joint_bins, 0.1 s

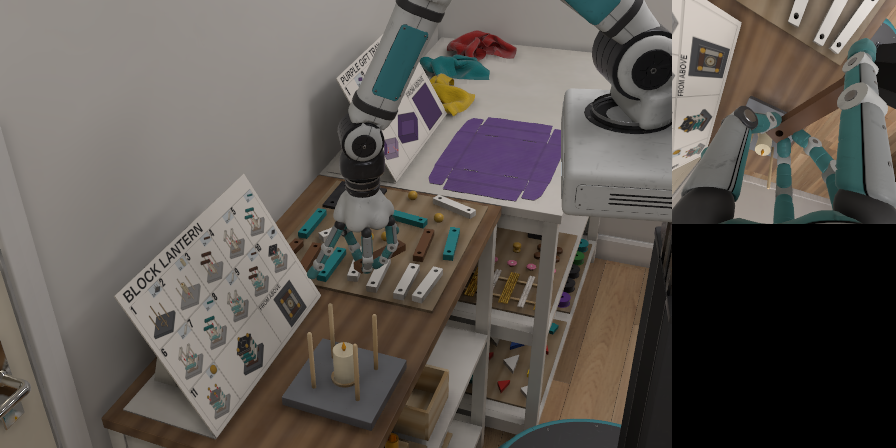R joints -19 38 116 0 25 -123, 495 148 183, 0 0 -100, -79 62 0, 21, tips 0 -19 146, 101 -33 139, 10 15 146, -11 15 146, -98 -32 141. Torso joints 865. Base. Camera 230 1394 1074, 21 -82 -54, -98 -22 -5

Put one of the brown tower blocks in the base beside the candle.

118 130 124 128 130 122 10 128 128 128 128 128 128 128 128 128 128 128 128 128 128 128 128 128 128 128
